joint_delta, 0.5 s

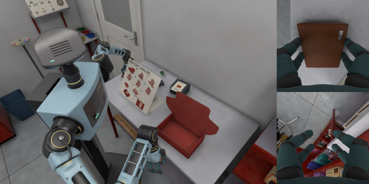R joints 55 39 -73 121 -131 105 170, 411 -135 166, 22 -18 -96, 14 98 -15, 40, tips 18 -28 131, 19 28 131, -19 28 131, -19 -28 131. L joints 105 119 -143 57 -73 53 -87, 47 720 20, 0 0 -100, 92 -40 0, 81, tips 19 48 131, 19 -49 131, -19 -49 131, -19 48 131. Torso joints 802. Base. Camera 446 -462 991, -19 69 -70, 98 19 -8

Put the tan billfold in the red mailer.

R500500500500500500500499t500500500i500500501m500500500r500500500 L352535667594486542536485t500476499i500539495m500538496r500463495 B500500500
